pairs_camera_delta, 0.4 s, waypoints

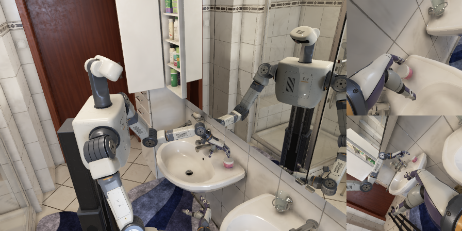R 99 442 1221, -62 -30 73, 78 -32 53, 96, tips 15 -12 123, 23 106 124, 6 106 125, -10 40 66, -21 39 60. L 296 258 1586, 14 89 43, -98 7 18, 96, tips 15 12 123, 23 -106 124, 6 -106 125, -10 -40 66, -21 -39 60. Base. Camera 1066, -5 -89 -45

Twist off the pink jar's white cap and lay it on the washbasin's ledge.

R: position x=+3 y=+9 z=+6 rotation rx=+0.8 ry=-2.0 rz=+0.3 thumb thumb_x=+0 thumb_y=+0 thumb_z=+0 index index_x=-1 index_y=+0 index_z=+0 middle middle_x=+0 middle_y=+0 middle_z=+0 ring ring_x=+0 ring_y=+0 ring_z=+0 little little_x=+0 little_y=+0 little_z=+1 | L: position x=+11 y=+6 z=+18 rotation rx=+0.6 ry=-3.2 rz=+3.8 thumb thumb_x=+0 thumb_y=+0 thumb_z=+0 index index_x=+0 index_y=+0 index_z=+0 ring ring_x=+0 ring_y=+0 ring_z=+0 little little_x=+0 little_y=+0 little_z=+1 | base forward=+0 left=+0 turn_left=+0.0
